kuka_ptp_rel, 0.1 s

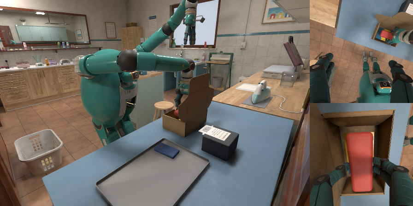R joints 104 33 -88 70 103 -81 -108, 535 -35 101, 0 0 -100, -96 26 0, 50, tips 0 -34 146, 12 33 147, -12 33 147. L joints 132 57 -83 66 -60 116 -47, 466 198 447, 0 0 -100, 0 -100 0, 126, tips 0 75 145, 12 -74 147, -12 -74 147. Torso joints 480. Base. Camera 769 -810 447, -45 82 -36, 88 47 -2

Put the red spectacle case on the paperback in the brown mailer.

R: PTP_REL {A1 -0.38, A2 -0.64, A3 -1.58, A4 -0.51, A5 0.31, A6 1.66, A7 -0.21}
R: GRIP(35.1)
L: PTP_REL {A1 -0.07, A2 0.00, A3 -0.02, A4 -0.01, A5 -0.01, A6 -0.03, A7 -0.04}
